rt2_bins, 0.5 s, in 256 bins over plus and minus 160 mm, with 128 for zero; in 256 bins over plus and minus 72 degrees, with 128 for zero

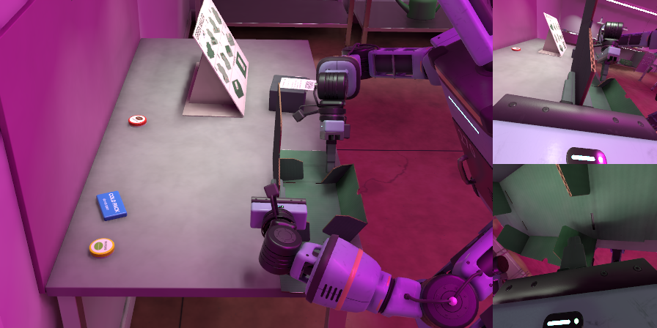R 413 -131 61, 5 48 -88, -9 -87 -48, 0. L 578 66 150, -10 -100 1, -100 9 -2, 3. Base. Camera 742 1122 888, -8 -84 -54, -100 8 2

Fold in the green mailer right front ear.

0 109 149 117 126 129 128 254 128 128 128 128 128 128 255 128 128 128
